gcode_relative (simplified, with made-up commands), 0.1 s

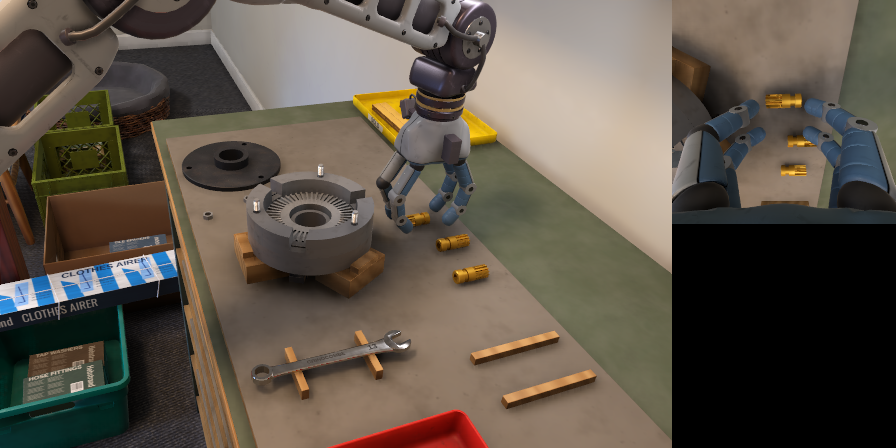R 986 212 46, -1 0 -100, 100 0 -1, 50, tips 18 -35 147, 18 31 146, -18 31 146, -18 -31 146. Base. Camera 617 -377 483, 31 77 -56, 94 -35 4

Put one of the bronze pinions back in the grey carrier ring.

G91 G1 X-0.1 Y0.0 Z-5.7 A0.0 B0.0 C0.0 S54.8
